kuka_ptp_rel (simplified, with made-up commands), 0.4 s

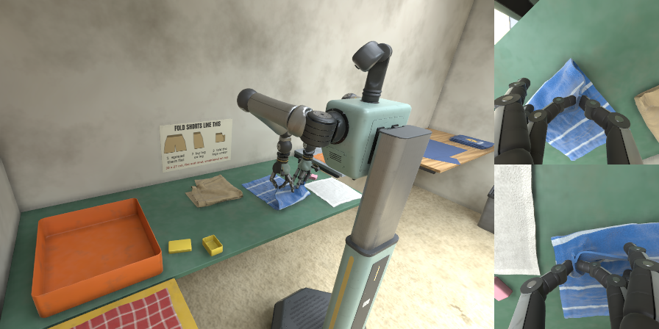R joints 93 25 -124 112 -58 -10 77, 422 -119 108, 0 0 -100, -12 99 0, 2, tips 0 -13 143, 23 78 145, 0 7 143, -23 83 144. L joints 99 17 -127 116 -56 -6 55, 403 87 135, 0 1 -100, 63 78 1, 0, tips 0 10 144, 23 -77 146, 0 -7 145, -23 -77 145. Torso joints 856. Base. Camera -549 945 830, 75 -51 -42, -53 -84 7

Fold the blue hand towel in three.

R: PTP_REL {A1 -2.19, A2 -1.95, A3 -0.62, A4 -7.56, A5 1.99, A6 1.77, A7 -4.65}
R: GRIP(0.0)
L: PTP_REL {A1 -4.99, A2 0.54, A3 0.99, A4 -9.46, A5 -0.16, A6 0.54, A7 -8.18}
